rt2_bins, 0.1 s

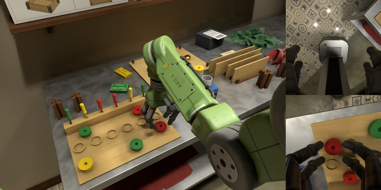R 333 -445 52, 0 0 -100, 74 67 0, 37, tips 18 -26 146, 18 27 146, -18 27 146, -18 -26 147. L 388 15 218, 0 0 -100, 0 -100 0, 126, tips 18 74 147, 18 -74 147, -18 -74 147, -18 74 147. Base. Camera 178 0 554, 34 -70 -63, -92 -39 -6

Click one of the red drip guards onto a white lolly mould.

0 128 129 123 128 128 128 181 128 128 128 128 128 128 128 128 128 128 128 128 128 128 128 128 128 128 0 128 128 128 128 128 128 128 128 128 128 128 128 128 128 128
